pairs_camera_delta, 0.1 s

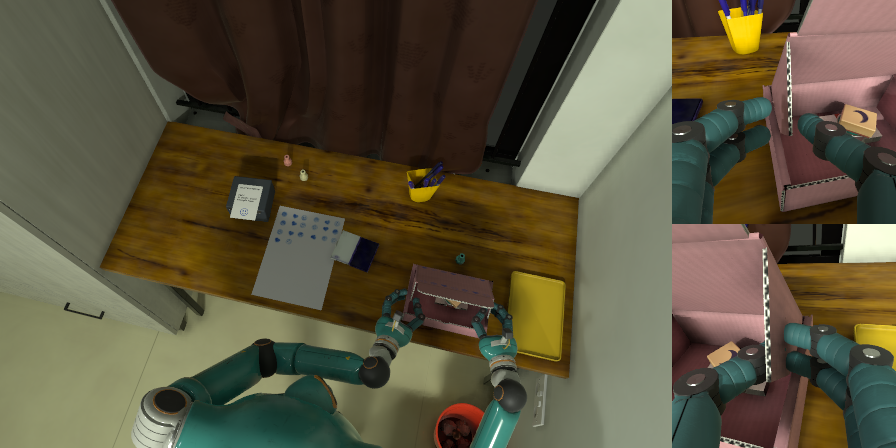R 395 219 1318, -1 -73 68, 100 0 1, 0, tips 0 -8 144, 12 7 145, -12 7 144. L 188 195 1315, 43 -61 67, 89 40 -21, 19, tips 0 19 146, 12 -17 147, -12 -17 146. Base. Camera 2242, -4 -43 -90

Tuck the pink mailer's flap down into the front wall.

R: position x=+0 y=+1 z=+2 rotation rx=-0.1 ry=-0.1 rz=-0.2 thumb thumb_x=+0 thumb_y=+23 thumb_z=-14 index index_x=+0 index_y=-13 index_z=-5 middle middle_x=+0 middle_y=-12 middle_z=-4 | L: position x=-21 y=-11 z=-33 rotation rx=+2.5 ry=-2.3 rz=+8.7 grip=+7 thumb thumb_x=+0 thumb_y=+4 thumb_z=+0 index index_x=+0 index_y=-4 index_z=+0 middle middle_x=+0 middle_y=-4 middle_z=+0 | base forward=+0 left=+0 turn_left=+0.0
